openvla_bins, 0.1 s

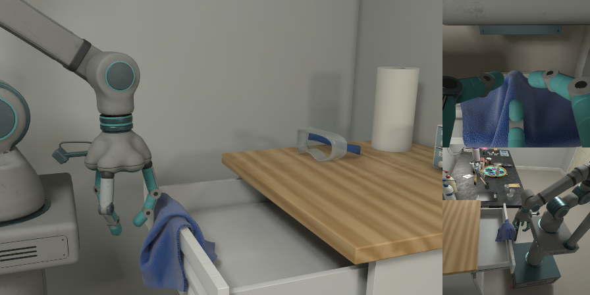R -193 142 899, 0 97 25, 18 -24 95, 39, tips 0 -29 179, 25 14 179, -25 15 179. Camera 1219, 0 -97 -24

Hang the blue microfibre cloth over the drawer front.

130 111 124 128 128 128 54 128 128 128 128 128 128 128 128 128
